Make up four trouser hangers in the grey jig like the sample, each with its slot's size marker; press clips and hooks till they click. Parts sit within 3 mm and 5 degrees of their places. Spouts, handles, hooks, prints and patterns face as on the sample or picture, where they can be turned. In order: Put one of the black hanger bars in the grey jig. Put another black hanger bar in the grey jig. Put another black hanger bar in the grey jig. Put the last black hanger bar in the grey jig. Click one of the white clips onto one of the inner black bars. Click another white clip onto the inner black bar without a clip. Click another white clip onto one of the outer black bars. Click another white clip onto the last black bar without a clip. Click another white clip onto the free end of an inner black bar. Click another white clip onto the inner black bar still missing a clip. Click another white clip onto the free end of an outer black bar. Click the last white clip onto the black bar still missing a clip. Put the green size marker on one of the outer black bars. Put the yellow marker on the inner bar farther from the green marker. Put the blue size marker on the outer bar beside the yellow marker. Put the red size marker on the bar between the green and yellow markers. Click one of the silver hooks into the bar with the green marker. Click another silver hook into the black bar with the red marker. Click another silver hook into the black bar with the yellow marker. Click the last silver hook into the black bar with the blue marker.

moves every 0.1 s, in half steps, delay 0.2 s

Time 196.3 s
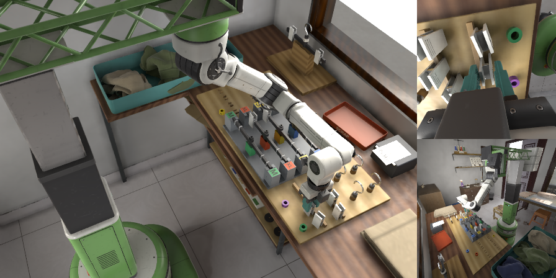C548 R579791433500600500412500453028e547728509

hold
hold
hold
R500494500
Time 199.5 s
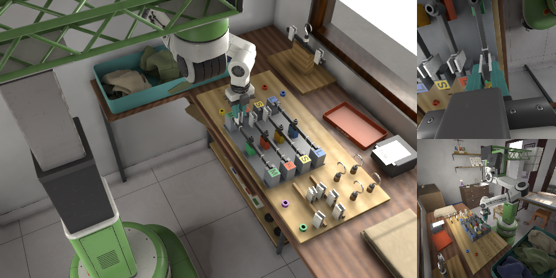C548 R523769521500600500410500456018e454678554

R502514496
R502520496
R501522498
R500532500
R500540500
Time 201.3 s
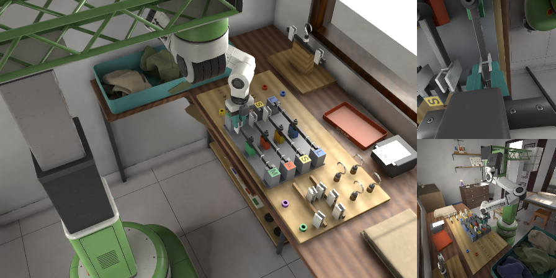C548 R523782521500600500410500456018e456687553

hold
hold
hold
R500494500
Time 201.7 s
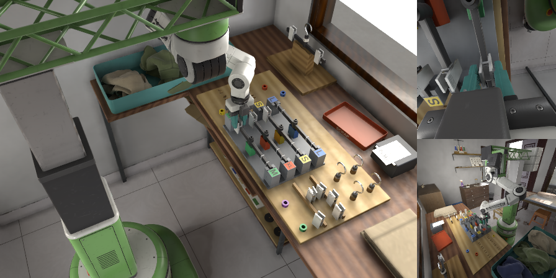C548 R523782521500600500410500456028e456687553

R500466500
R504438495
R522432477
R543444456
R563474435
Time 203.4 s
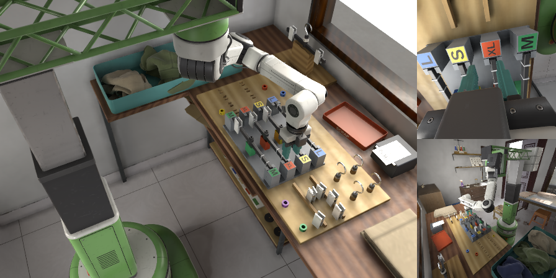C548 R570775472500600500410500456034e528714540

R581514419
R578514420
R578512422
R568510433
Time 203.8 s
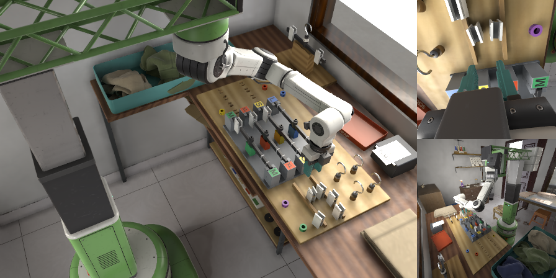C548 R586778455499600500410500456034e546718524

R554508448
R532504471
Re511492492
hold
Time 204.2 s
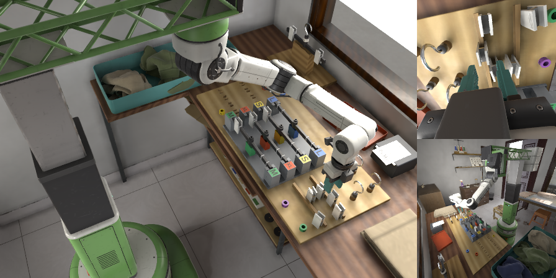C548 R599780442500600500410500456034e555718512

hold
hold
hold
hold
R499500502
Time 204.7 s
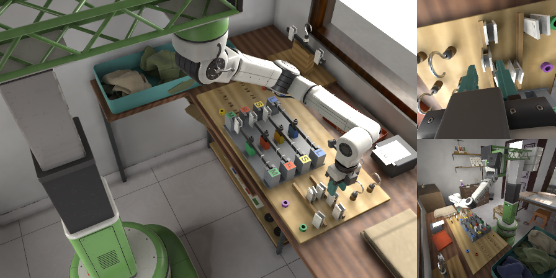C548 R600780442500600500410500456034e556717512

hold
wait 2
R500522500500500500494
R500544500
R498552499
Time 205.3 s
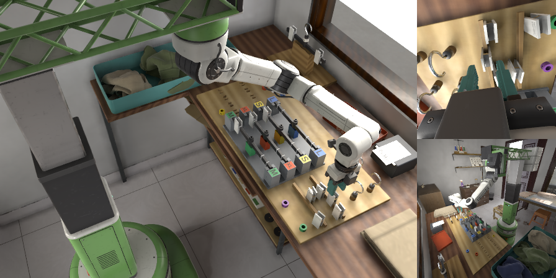C548 R600781442500600500410500456034e555717512

R498542499
R497524501
hold
R502500501
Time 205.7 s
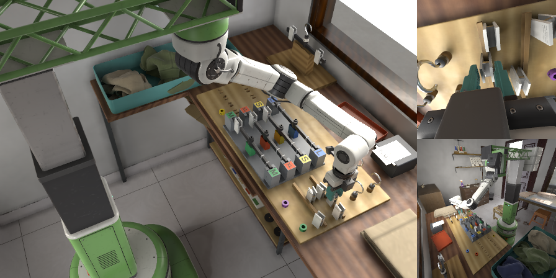C548 R599791442500600500410500456028e553721510

R500500500500500500472
hold
hold
hold
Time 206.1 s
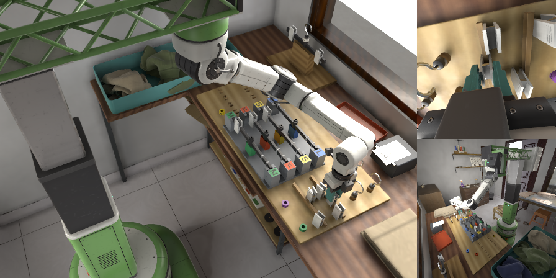C548 R599791442500600500410500456019e553721510

R500494500
R500466500
R499430502
R497404510e518460527
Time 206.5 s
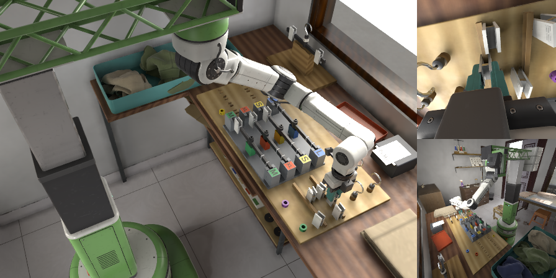C548 R599790442500600500410500456018e554720511

R494398522
R483422554
R471454584
R465480605
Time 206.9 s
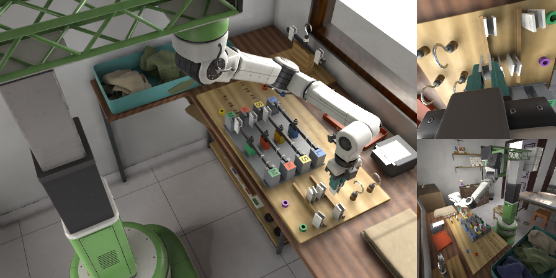C548 R598771445501600500410501456018e555713518

R463490609e425486582
R462494611e421484577
R464494611e417482571
R464494611e415482566
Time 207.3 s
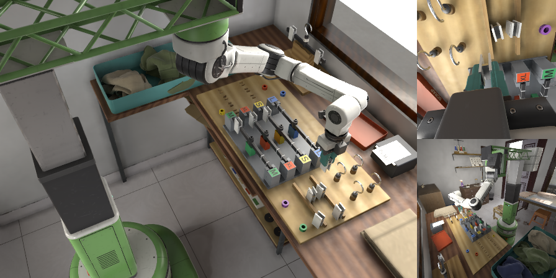C548 R591767467501600500410500456018e539710535

R465492610
R463492609
R462492611
R464492611
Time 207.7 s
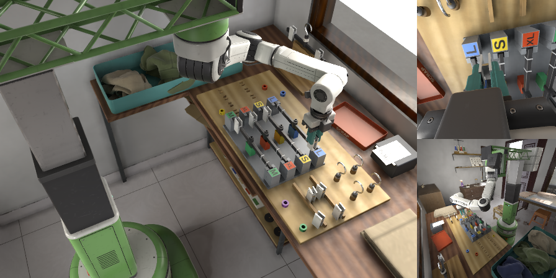C548 R584765490500600500410500456018e521707548

R465494610
R465496610e418470527
R464500611e421470522
R465510610
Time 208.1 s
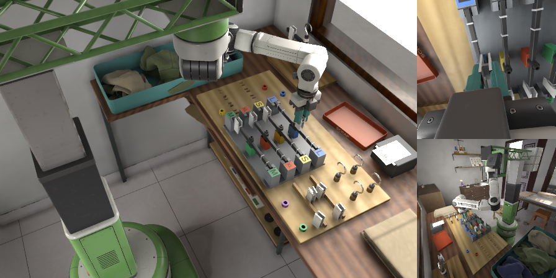C548 R576764513500600500410500456018e502701555

R466522603
R471526588
R478522569
R485512540
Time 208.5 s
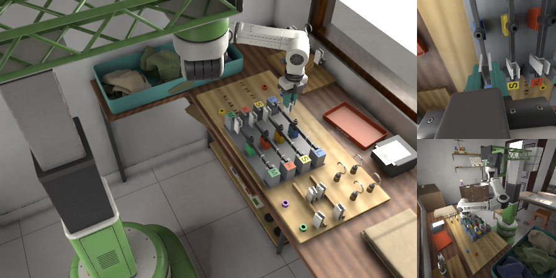C548 R569767535500600500410500456018e488699557

hold
hold
hold
hold
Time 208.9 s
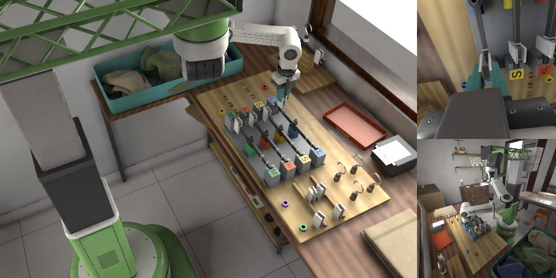C548 R566769542500600500410500456018e486699557

hold
hold
R501498498
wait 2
R500500500
hold
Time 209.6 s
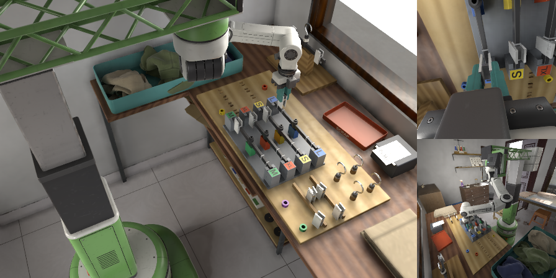C548 R567769542500600500410500456018e486699557

R500504500500502500500
R500510500
R500516500
R500520500
R500528500
R500538500
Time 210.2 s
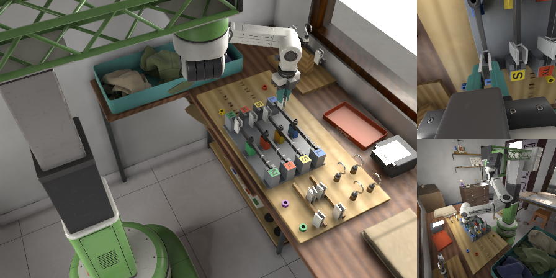C548 R567772542500600500410500457018e486700556

R500540500
R500532500
R500526500
R500520500
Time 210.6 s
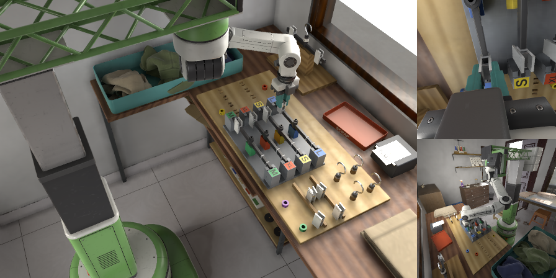C548 R567779542500600500410500457018e487704554

R498518499e503502499
R498522499
R498526499
hold
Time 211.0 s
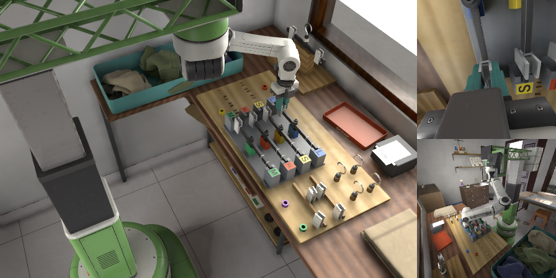C548 R567782542500600500410500457018e487704554

hold
R500512500
R500502500500500500510
hold
R500500500
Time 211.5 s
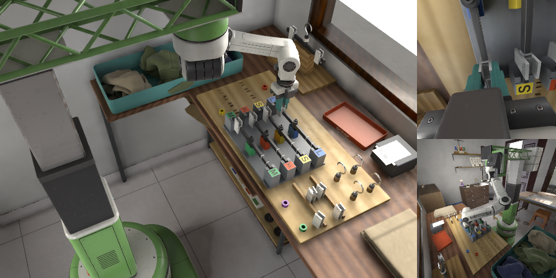C548 R567782542500600500410500457018e487705554

hold
hold
hold
R500494500
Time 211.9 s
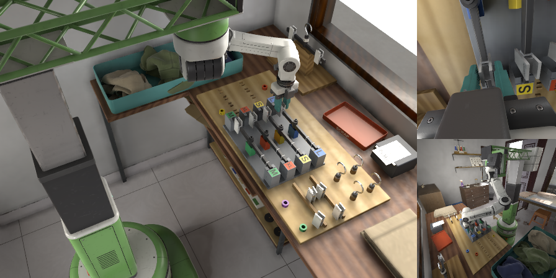C548 R567782542500600500410500457028e487705554

R500468500
R501440494
R508434466500498500500
R517450433499496502500
R525480408499496502500
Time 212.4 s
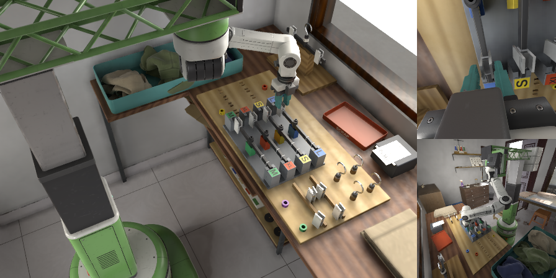C548 R567774541500600500410500456028e487701556

R527502398500496500497e555520491
R527514393500496500500
R528514391500494500500
R526516390
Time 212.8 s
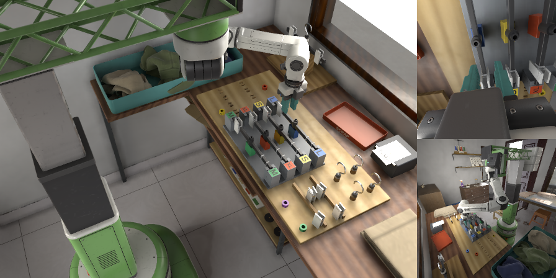C548 R572770522500600500411500454028e498704554

R528514391500496500500
R527514393500494500500
R528514391498494499500
R527514393498494499500
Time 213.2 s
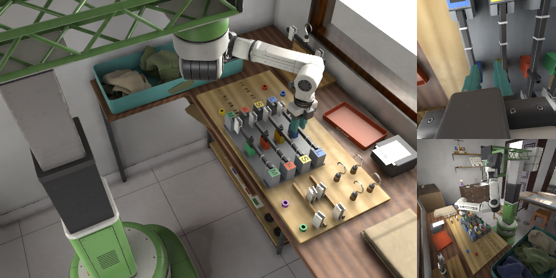C548 R578774500500600500413500450025e513712547

R527514393500496500500e579528447
R527514393500496500500e579524442
R529514394500496500500
R528514391500494500500
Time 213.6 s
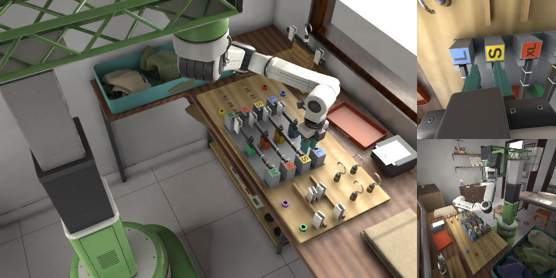C548 R583777477500600500415500447025e529718536

R526514395501494498500
R523512411
R518508431498498499500
R510504460498498499500
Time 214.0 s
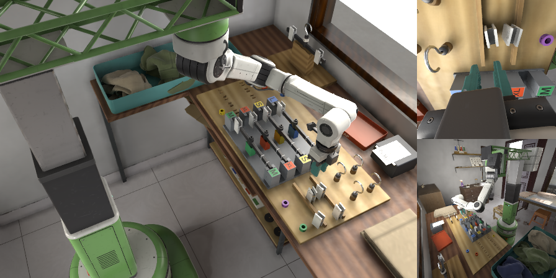C548 R589780455500600500417500444025e543723521

hold
hold
hold
hold
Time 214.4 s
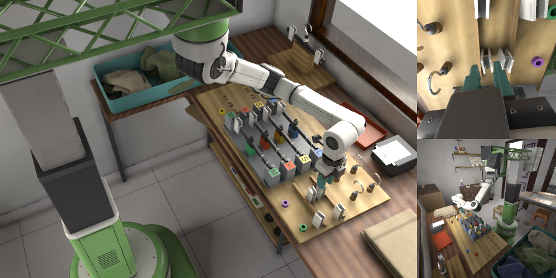C548 R591781448500600500418500443025e545724518

R500518500
R500538500
R500542500
R500534500
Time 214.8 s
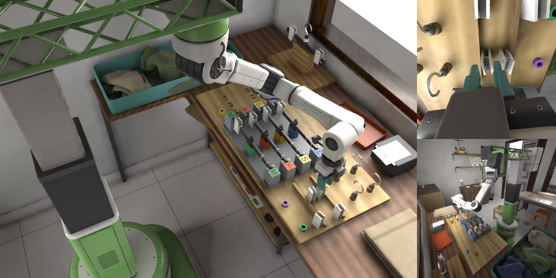C548 R591784448500600499418500443025e544725517

R500520500
hold
hold
R498498499500498500475
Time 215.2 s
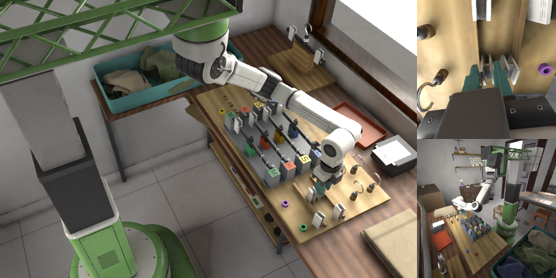C548 R591789448500600499418500443025e543727516

hold
hold
hold
hold
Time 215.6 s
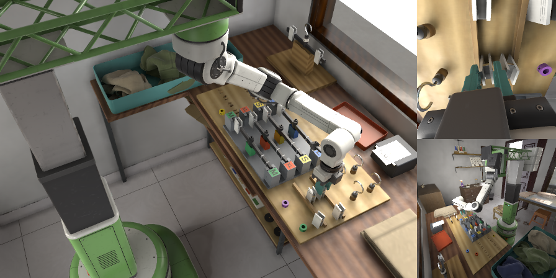C548 R591789448500600499418500442019e543727516

R500500500
R500496500e507492503
R498472504e511482510
R495444511500502500500e507478517
R486432533500504500500
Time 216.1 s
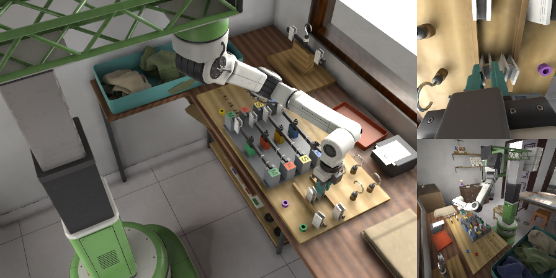C548 R591788448500600500418500442018e544725517

R478432556500506500500
R471438575502508501500
R468446580502510501500
R463462586499510502500
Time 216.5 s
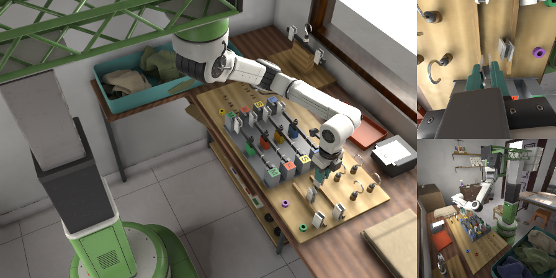C548 R588775457501600499417500445018e539720527

R461476590499510502500
R461488594500510500500e425470564
R463494591502510501500
R467500577502508501500
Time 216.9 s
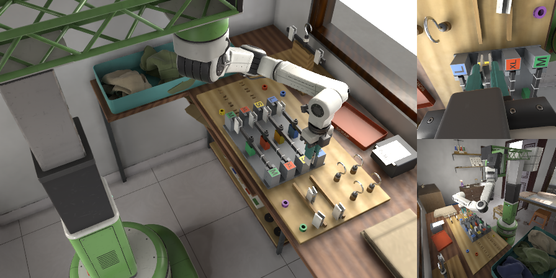C548 R580768475500600499413500451018e525715541

R474502559500506500500
R486502533500504500500
hold
hold
